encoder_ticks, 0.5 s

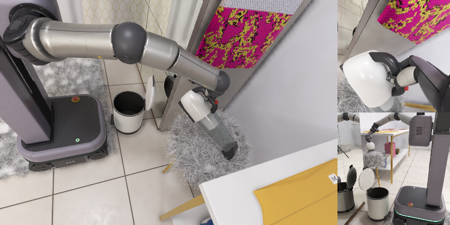R joints 119 32 14 54 7 -45 -68, 638 -292 686, 0 -1 -100, 80 60 0, 0, tips 13 33 103, 16 43 104, 4 37 100, -11 43 102. Torso joints 491. Camera 213 -658 1197, 36 50 -79, 92 -31 23
3405,2411,2207,2668,2124,1535,1279,0,13,33,103,16,43,104,4,37,100,-11,43,102,491

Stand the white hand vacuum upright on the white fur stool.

3307,2413,2246,2672,2148,1617,1227,0,12,62,89,17,28,98,4,29,93,-8,30,93,491
